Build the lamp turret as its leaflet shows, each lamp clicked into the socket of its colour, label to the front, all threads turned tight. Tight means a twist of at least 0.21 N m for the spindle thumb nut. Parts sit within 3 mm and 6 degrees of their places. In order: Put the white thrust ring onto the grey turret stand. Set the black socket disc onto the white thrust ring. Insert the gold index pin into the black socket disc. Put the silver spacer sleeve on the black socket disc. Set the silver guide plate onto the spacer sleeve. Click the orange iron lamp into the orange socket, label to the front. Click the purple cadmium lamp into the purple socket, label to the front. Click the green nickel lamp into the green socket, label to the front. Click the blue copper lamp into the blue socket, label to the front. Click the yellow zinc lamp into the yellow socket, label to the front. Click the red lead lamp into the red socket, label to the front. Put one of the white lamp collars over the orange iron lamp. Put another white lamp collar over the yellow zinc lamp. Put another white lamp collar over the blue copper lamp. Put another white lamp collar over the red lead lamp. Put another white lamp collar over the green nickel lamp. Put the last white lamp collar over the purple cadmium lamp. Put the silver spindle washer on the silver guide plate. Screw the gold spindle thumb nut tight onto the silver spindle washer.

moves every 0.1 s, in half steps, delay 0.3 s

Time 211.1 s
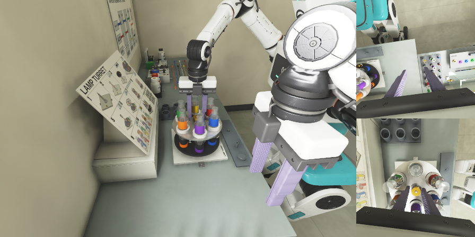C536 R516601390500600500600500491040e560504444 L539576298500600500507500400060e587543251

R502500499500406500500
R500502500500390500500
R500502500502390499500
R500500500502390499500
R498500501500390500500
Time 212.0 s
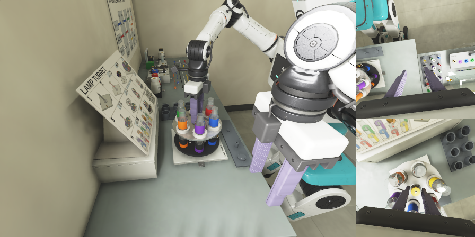C536 R516601390500600500526500596040e553515453 L539576298500600500507500400060e587543251

R500500500500390500500
R500500500500390500500e491520509
R502500499499390498500
R502500499499390498500
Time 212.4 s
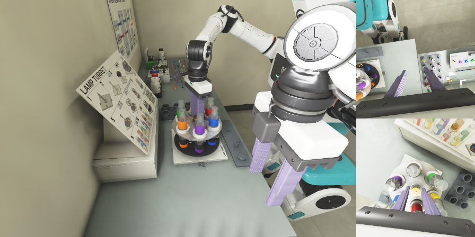C536 R516601390500600500446500584040e550521456 L539576298500600500507500400060e587543251

R500502500500390500500
R500500500500390500500
R500500500500390500500e493518504
R500500500500390500500
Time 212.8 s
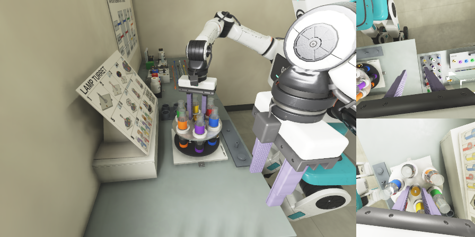C536 R516601390500600500401500516040e547526458 L539576298500600500507500400060e587543251

R500500500502390499500
R500500500502390499500
R500500500500390500500e495516503
R500502500499390498500
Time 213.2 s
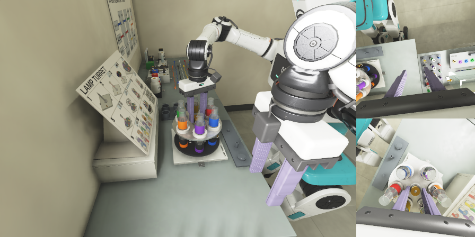C536 R516601390500600500422500437040e546530458 L539576298500600500507500400060e587543251

R500500500500390500500
R500500500500390500500
R500500500502390499500e497510499
R500502500502396499460
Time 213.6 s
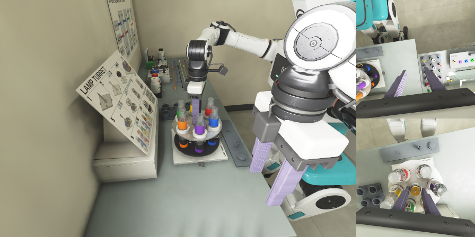C536 R516601390500600500495500400040e545534459 L539576298500600500507500400060e587543251

R500500500500430500500
R500500500500468500500
R500500500500490500500
hold
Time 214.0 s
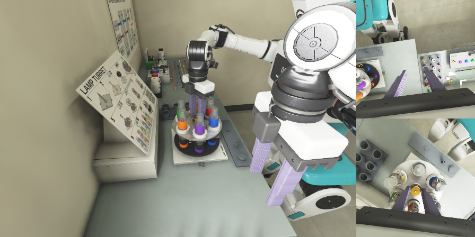C536 R516601390500600500561500421037e544537459 L539576298500600500507500400060e587543251

hold
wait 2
R500500500500544500500
R500500500500588500500
R500500500500602500500e504480496
